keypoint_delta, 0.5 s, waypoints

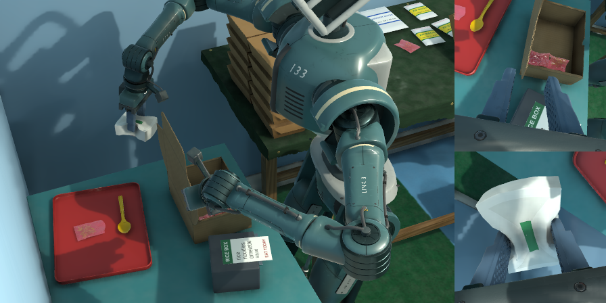R -295 1191 1576, -14 99 6, -38 0 -93, 43. L -99 1098 1176, -25 69 67, 93 -1 36, 33. Base. Camera 1349, -3 64 77, 100 4 0

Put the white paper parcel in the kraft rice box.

R556484513513500494498500512 L500500499 B500500500
